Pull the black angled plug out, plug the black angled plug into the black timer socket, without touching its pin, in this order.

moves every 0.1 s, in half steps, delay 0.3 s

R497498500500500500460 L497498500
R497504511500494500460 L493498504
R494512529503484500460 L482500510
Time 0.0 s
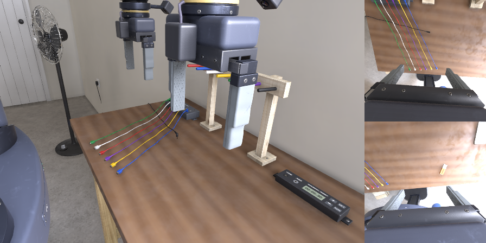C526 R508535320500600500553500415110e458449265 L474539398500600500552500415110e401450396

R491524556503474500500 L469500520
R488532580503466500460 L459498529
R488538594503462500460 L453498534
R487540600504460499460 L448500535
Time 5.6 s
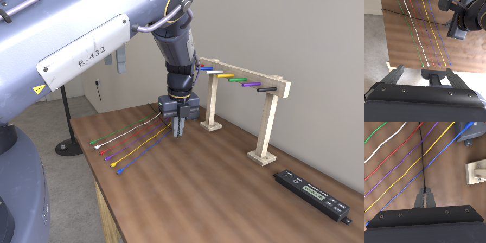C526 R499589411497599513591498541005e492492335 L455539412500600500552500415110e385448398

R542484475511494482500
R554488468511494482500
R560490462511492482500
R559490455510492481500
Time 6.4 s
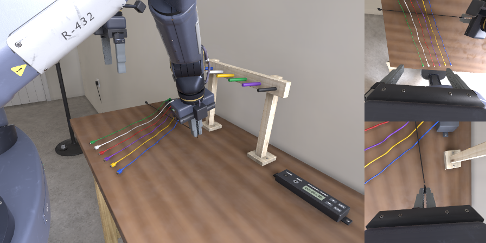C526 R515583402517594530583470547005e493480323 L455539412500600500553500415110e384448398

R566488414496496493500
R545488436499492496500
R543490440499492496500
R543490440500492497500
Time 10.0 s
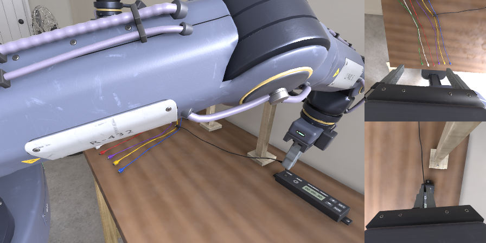C526 R564582362482596519574501567005e516508302 L455539412500600500552500415110e384448398

hold
hold
hold
hold
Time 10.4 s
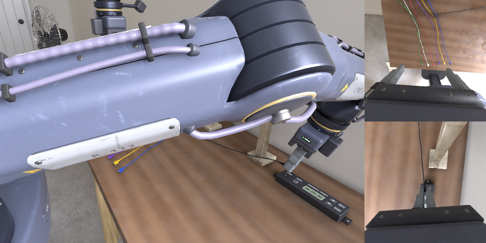C526 R565583362479595523574500567005e516510301 L455539412500600500552500415110e384448398

hold
R497502500499500499500
R500506500
R500508500499500499500
R499508499
R496508498
R496508498
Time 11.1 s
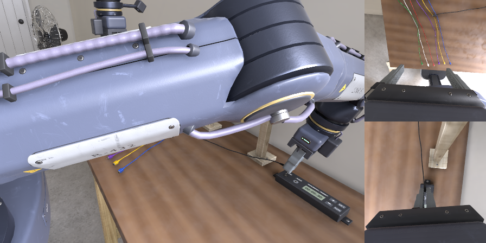C526 R565584362480596522574500567005e516511301 L455539412500600500552500415110e384448398

hold
hold
hold
R497506500
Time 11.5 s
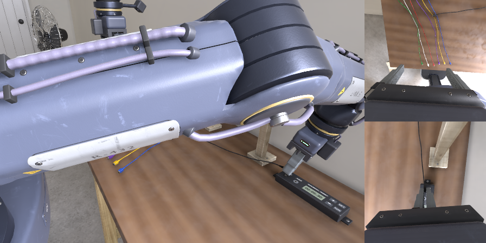C526 R565585362480596522574500567005e516511301 L455539412500600500552500415110e385448398

R497508500
R497510500
R499510501
R499512501
R499514501
R497514500
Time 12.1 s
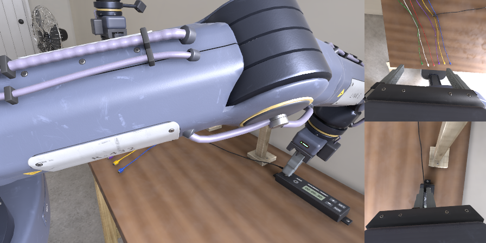C526 R565586362480596522574500567005e516512302 L455539412500600500552500415110e385448398

R497516500
hold
hold
R499502501
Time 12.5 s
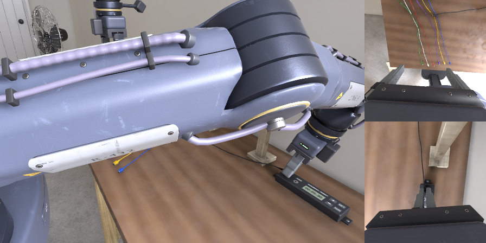C526 R565587362480596522574500567005e517512302 L455539412500600500552500415110e385448398

R499498501
R499496501
hold
hold
R499498501500500500526
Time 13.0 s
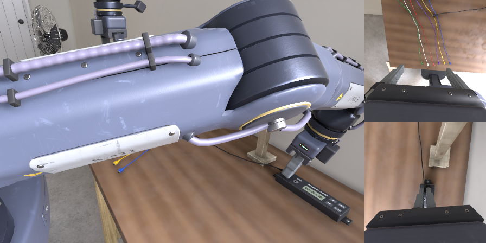C526 R565587362480596521574501567005e517512302 L455539412500600500552500415110e385448398

R499500501
R499502501
hold
R497500497
R497498497
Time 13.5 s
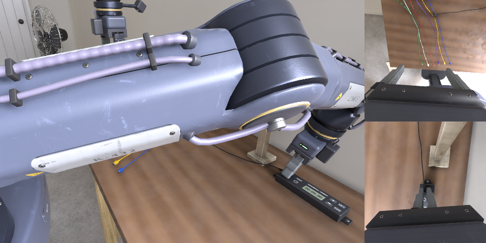C526 R565587362480596521574501567022e516513302 L455539412500600500552500415110e384448398

hold
hold
R502482496500500500538
R502462490
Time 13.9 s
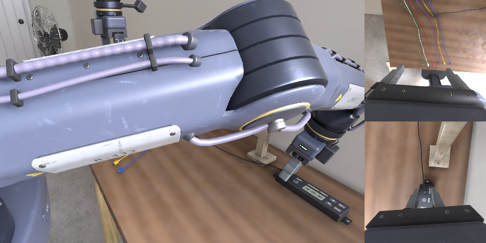C526 R565588362480596521574501567031e517513302 L455539412500600500552500415110e384448398

R488432484
R467414478e489430451
R440410475
R422422476
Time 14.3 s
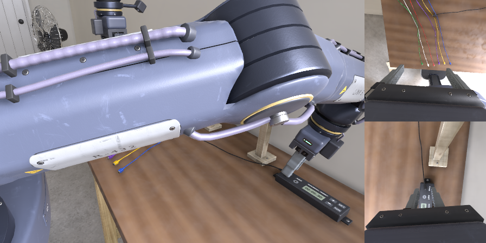C526 R564581360480596521574501567035e516508300 L455539412500600500552500415110e384448398

R429446483500500500500
R451464490
R475482493
hold
